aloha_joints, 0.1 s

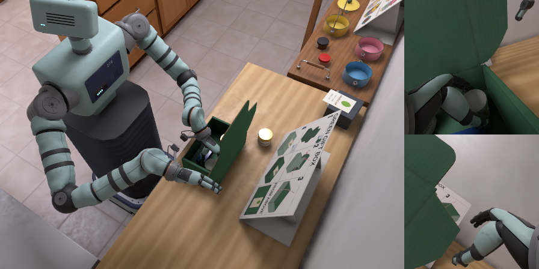R joints 57 51 -42 106 27 -66 93, 651 -162 194, 62 20 -76, 78 -8 62, 70, tips 12 -2 104, 18 81 105, 3 80 105. L joints 47 15 -36 94 36 -82 97, 574 -25 40, 15 -48 -86, -98 -17 -7, 57, tips 13 -4 105, 18 -74 105, 3 -74 105. Torso joints 232. Base. Camera 877 -507 1130, -31 45 -84, 85 52 -4
[0.825, 0.268, -0.631, 1.645, 0.622, -1.435, 1.685, 0.71, 0.013, -0.004, 0.105, 0.018, -0.074, 0.105, 0.003, -0.074, 0.105, 0.998, 0.896, -0.726, 1.854, 0.465, -1.153, 1.630, 0.86, 0.012, -0.002, 0.104, 0.018, 0.081, 0.105, 0.003, 0.080, 0.105, 0.232, 0.000, 0.000, 0.000]

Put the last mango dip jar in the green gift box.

[0.832, 0.265, -0.623, 1.654, 0.635, -1.458, 1.689, 0.71, 0.013, -0.004, 0.105, 0.018, -0.073, 0.105, 0.003, -0.074, 0.105, 0.998, 0.896, -0.726, 1.855, 0.465, -1.153, 1.630, 0.86, 0.012, -0.002, 0.104, 0.018, 0.080, 0.105, 0.003, 0.080, 0.105, 0.232, 0.000, 0.000, 0.000]
